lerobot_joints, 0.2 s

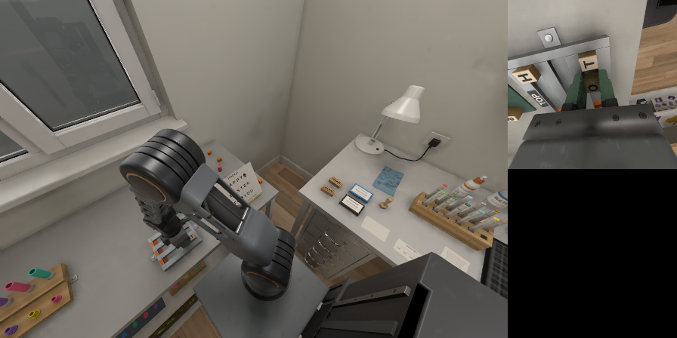R joints -26 32 126 1 30 115, 360 148 44, -12 -5 -99, -99 0 12, 23. Torso joints 477. Base. Camera -3 113 742, 48 -45 -75, -69 -73 0
{"j1.pos": -25.9, "j2.pos": 31.7, "j3.pos": 125.8, "j4.pos": 1.1, "j5.pos": 29.7, "j6.pos": 114.9, "grip.pos": 25, "t1.pos": 476.7, "forward.pos": 0.0, "left.pos": 0.0, "turn_left.pos": 0.0}

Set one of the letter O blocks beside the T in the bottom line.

{"j1.pos": -26.2, "j2.pos": 31.8, "j3.pos": 126.2, "j4.pos": 0.0, "j5.pos": 27.9, "j6.pos": 116.2, "grip.pos": 20, "t1.pos": 476.7, "forward.pos": 0.1, "left.pos": 0.0, "turn_left.pos": 0.0}
